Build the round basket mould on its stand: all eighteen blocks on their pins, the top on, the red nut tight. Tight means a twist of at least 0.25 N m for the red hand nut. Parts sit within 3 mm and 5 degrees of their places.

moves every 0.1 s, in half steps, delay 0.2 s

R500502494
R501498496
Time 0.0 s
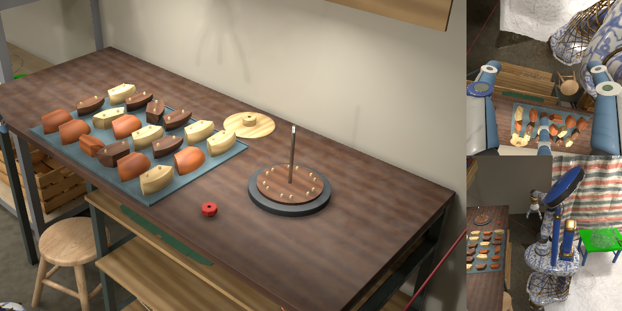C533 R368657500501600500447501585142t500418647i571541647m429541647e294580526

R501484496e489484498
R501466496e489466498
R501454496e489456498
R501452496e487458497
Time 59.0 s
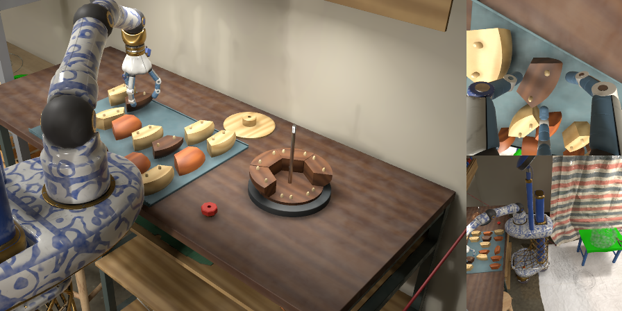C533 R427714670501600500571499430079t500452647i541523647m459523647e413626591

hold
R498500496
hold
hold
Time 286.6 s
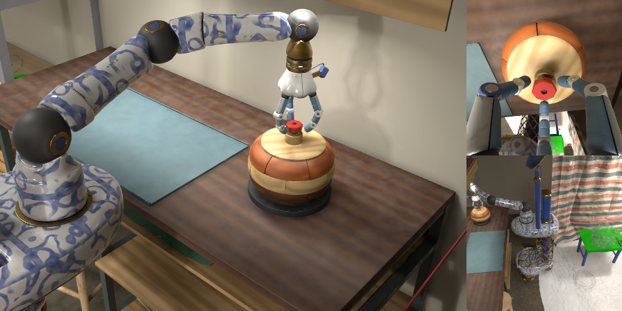C533 R539676560501600500528500404051t500466646i529517647m471517646e456623556

R496500499500382500500
R497500497500380500500e513502488
R497500495500382500500
R497500497500380500500
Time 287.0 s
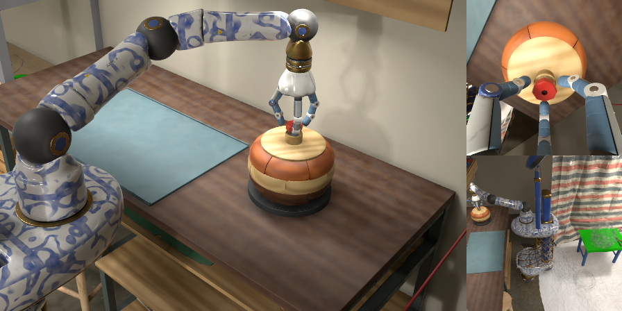C533 R539676561501600500591499459051t500466646i529517647m471517646e456620555

R497500497500382500500e516504488
R495500496500380500500
R497502497500380500500e518508489
R497500497500380500500
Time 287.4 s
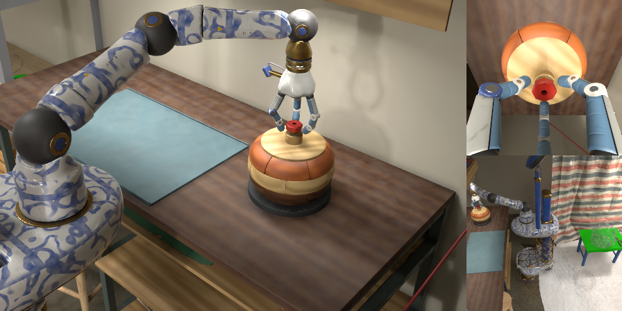C533 R540675560501600500591499542051t500466646i529517647m471517646e456617554

R497500497500380500500
R496500499500380500500e516504488
R497500497500380500500
R497500497500380500500
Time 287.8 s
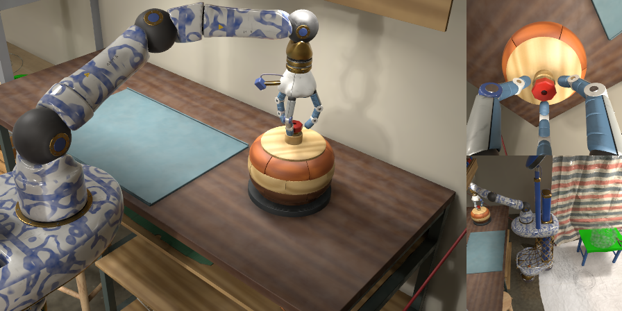C533 R540676560501600501528499596051t500466646i529517647m471517646e456614552

R495500496500384500500e516508488
R494500498500400500500
R496500499498422499500
R497500497501452498500
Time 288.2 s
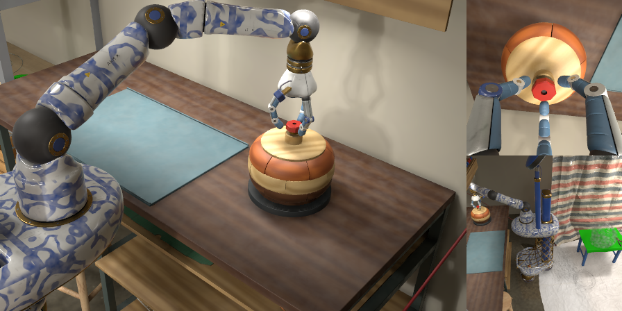C533 R540676560500600501446499584051t500466646i529517647m471517646e456612550

R497500495501478498500
hold
R497500497
hold
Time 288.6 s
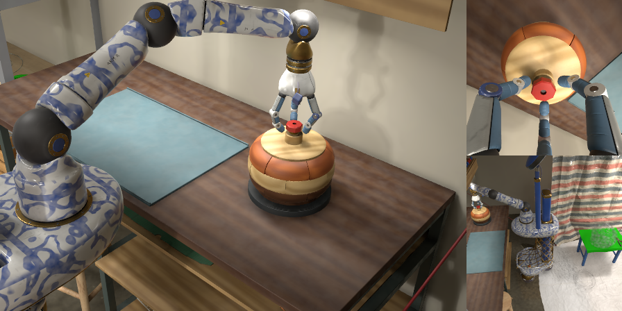C533 R539676560500600501418500557051t500466646i529517647m471517646e456610549

hold
Rt500505500i496497500m505497500
R498500499t500510500m509495500
Rt500504500i496497500m504497500
R498502496498502499500t500505500i496498500m504497500
R495502496498508499500t500499500i496498500m503498500
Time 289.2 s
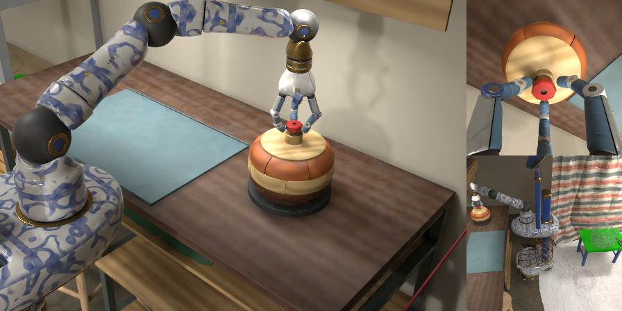C533 R540675560501600501418500557043t500471646i527515647m474515647e456610549

R497500497500518500500t500503499i496498499m505497499
R497500497500538500500t500509497i490495496m511494495e516528503
R495500496500562500500t500515495i484492493m516490492
R495502496500588500500t500515494i482490491m517489491
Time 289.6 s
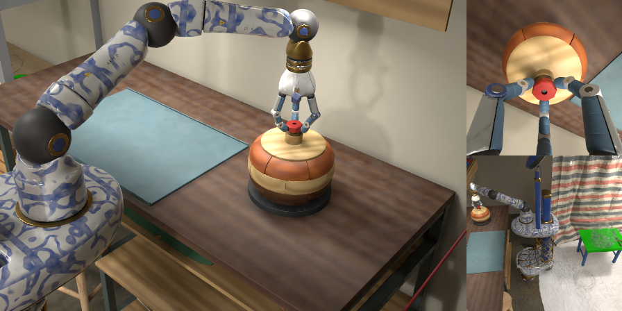C533 R540676560501600500422501562037t500473647i523513647m478513647e456611549

R494500498501606498500i482490491m518489491e513532509
R494500498501616498500t500516493i481489490m520489490
R496500499501620498500t500517492i479488488m521488488
R497500497500620500500t500518492i479487488m522488488e517532502
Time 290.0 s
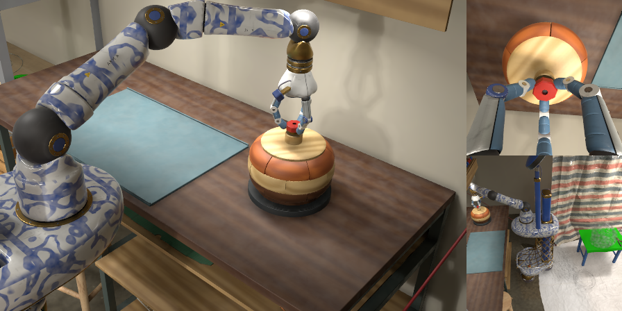C533 R540676560501600500469500595034t500475646i522513646m479512646e456613551

R496500499500620500500
R496500499501620498500i478487488e516534506
R496500499501618498500m522487488
R496500499501618498500
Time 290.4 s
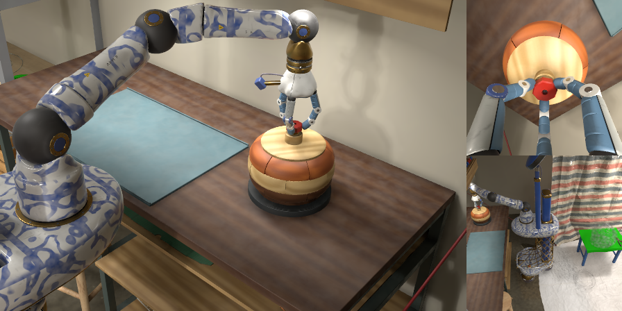C533 R540676560501600499552500586033t500475646i522512646m479512646e456616553

R497500497501620498500e516528500
R497500497501620498500
R498500499501620498500
R498500499501620498500e518526497
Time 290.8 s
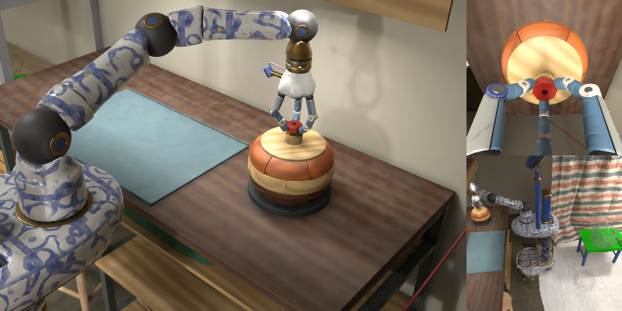C533 R540676560501600500598499518033t500475646i522513646m479512646e456619555

R498500499501618498500
R498500499500614497500
R497500497500610497500e518524497
R498500496500604500500
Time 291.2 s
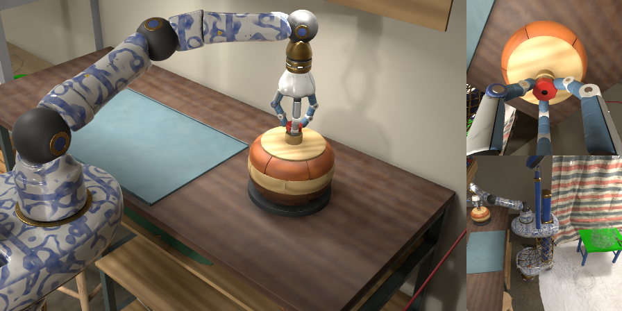C533 R539676560501600500578499437033t500475646i522513646m479512646e456621556

R498500496500598500500
R498500496501590498500e518522495
R498500496500582497500
R498500496498572499500
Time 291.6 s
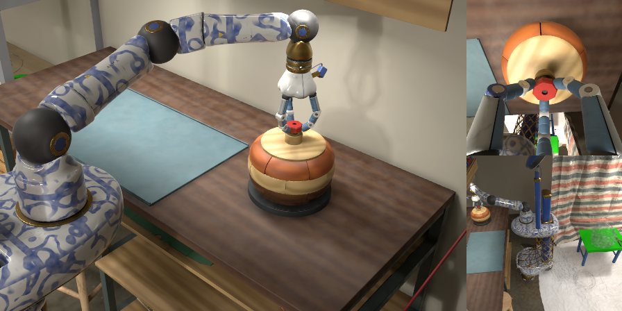C533 R539676561500600500515500401033t500475646i522512646m479512646e456623556

R500498494500560500500
R500498494500546500500i475492488m517483489
R498498496500532500500t500517492i475495488m516481488
R497498495498518499500i475498490m514479489
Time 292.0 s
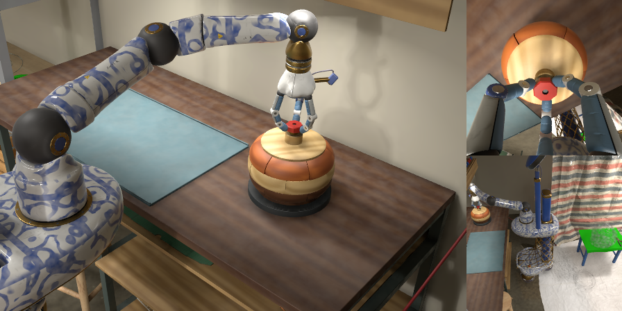C533 R539676561500600500464500407033t500475646i525508646m482516646e456624556

R497498495t500515493i475500490m513478489
Ri475502490m513476488
hold
R495498496501504498500t500516493i474503490m513474488
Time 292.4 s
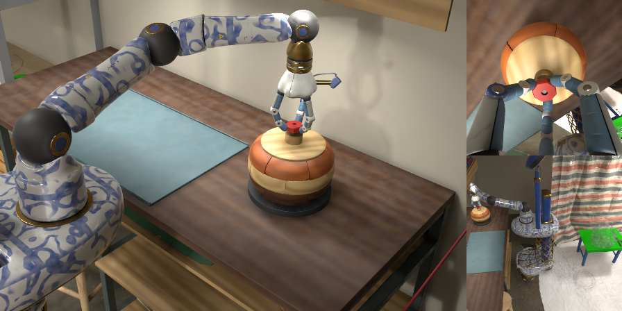C533 R540676561500600500451500413033t500476646i524506645m483518646e457624556

R495498496501520498500i473503489m513473487
R495498496500536500500t501517492i472504489m513472487
R495498496500542500500e517520493
R494498498498540499500
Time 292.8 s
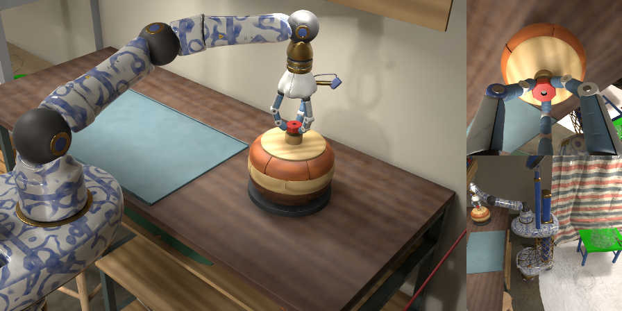C533 R540676560501600500445501417033t500476646i522507645m480516646e457624556

R494498498498526499500
Rt501518492i473504489m515472486
hold
Rt501518492i473506489m515471486
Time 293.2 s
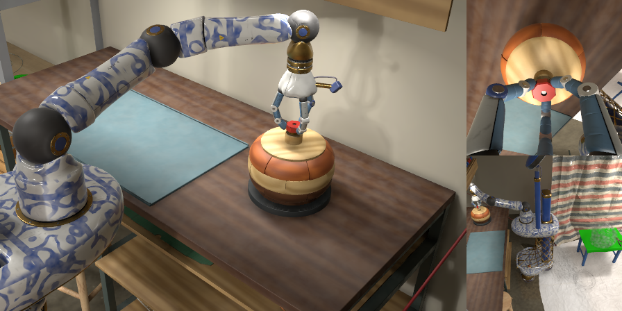C533 R540676560501600500429500430033t500476646i522508645m480516646e457626557

Rt501513494i479502492m514479489
Rt500505498i493500498m505493497
Rt500499500i501500500m499500500
Rt500499500i501501500m499500500
R494498498500498500500t500499500i501502500m498500500
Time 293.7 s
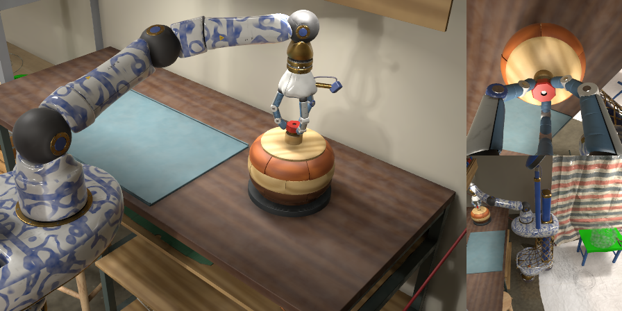C533 R540676560501600500429500430034t500475646i523508645m480516646e457626557

R495500496500486500500t500498500i501502500m498501500
R497500497501468498500t500495500i504505500m495502500
R497500497501434498500t500487500i509509500m489504500
R497500497500400500500t500483500i513511500m485506500e515506489
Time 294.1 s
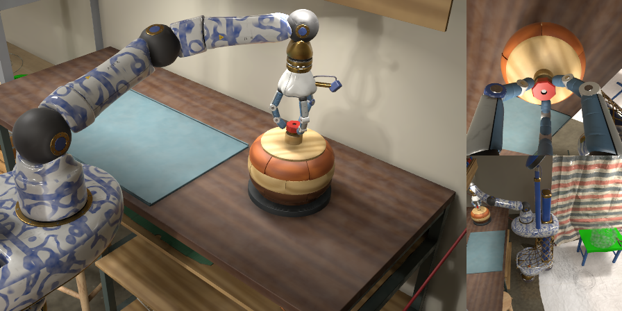C533 R540676560500600500431500427039t500472646i525509646m478517646e457625557

R497502497500382500500t500482500i515512500m483507500
R495500496500388500500t500483500i516511500m483508500
R485498492501428498500t500483500i516511500m483508500e500502500
R474498485501470498500t500483500i516510500m483509500e487506512
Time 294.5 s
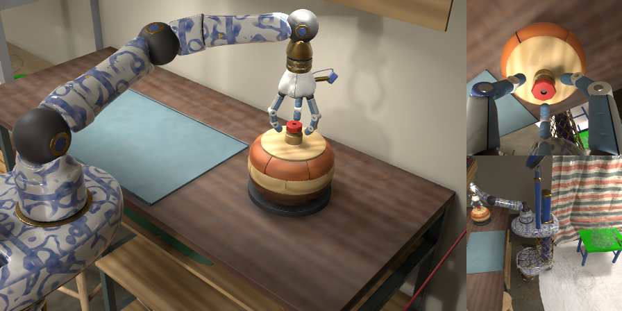C533 R540676560501600500487500401070t500455646i537520646m464522646e456624556

R450500475t500483500i516510500m484509500
R428498464t500484500i516510500m484509500
R405498454497502500500t500486501i514509500m486508500e429488539
R393498449i509505500e424490537
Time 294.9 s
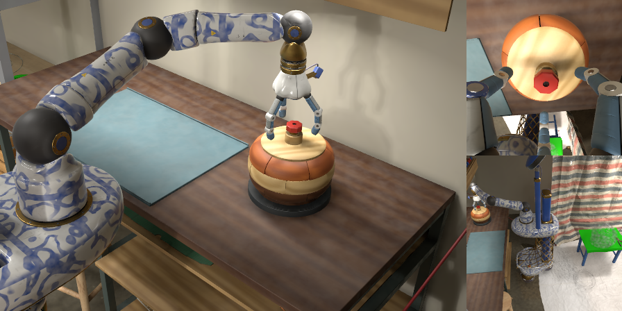C533 R535676558502600501520501402116t500433647i557532647m443533647e451621560

R399500451t500494500e430490529
R414500456t500498499e446492519
R434500466e463498512
R453500475e479502508
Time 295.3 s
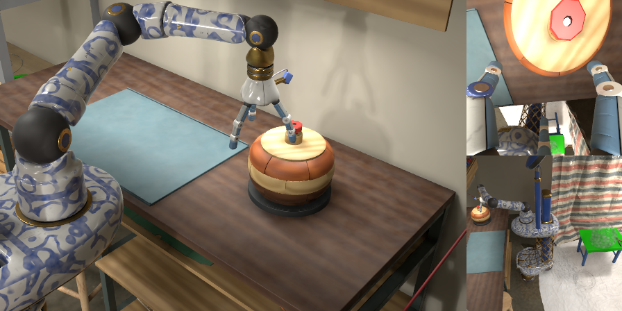C533 R515676549502600501519501402142t500419647i571541646m429541647e433616567

R472500483e493506505
R482500490e503508503
hold
R495500496
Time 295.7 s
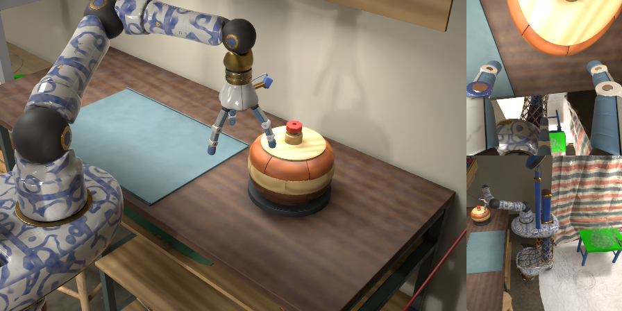C533 R505676544502600501519501402142t500418646i571541647m429541647e425614569

R497500497
hold
hold
hold
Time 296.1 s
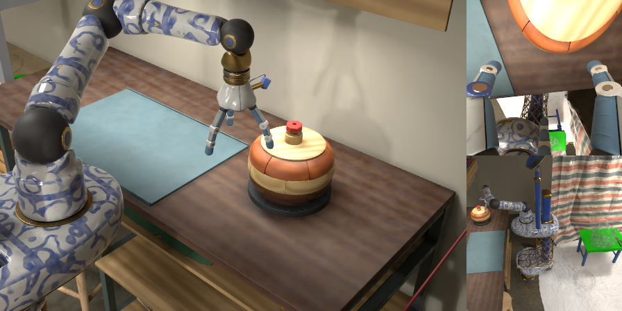C533 R503676543501600500519500402142t500418646i571541647m429541647e424614569

hold
hold
hold
hold
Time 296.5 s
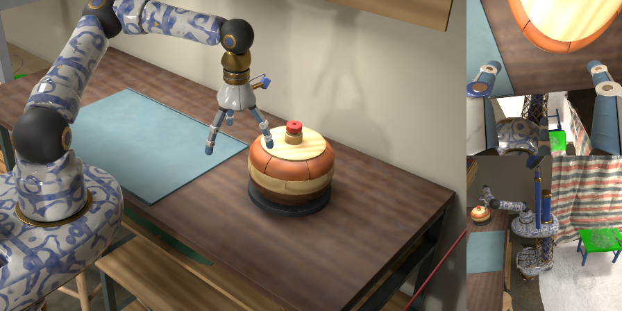C533 R503676543501600500519500402142t500418646i571541647m429541647e424614569

hold
hold
hold
hold
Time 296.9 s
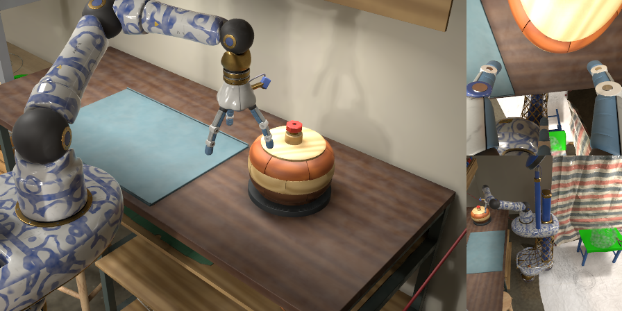C533 R503676543501600500519500402142t500418646i571541647m429541647e424614569

done
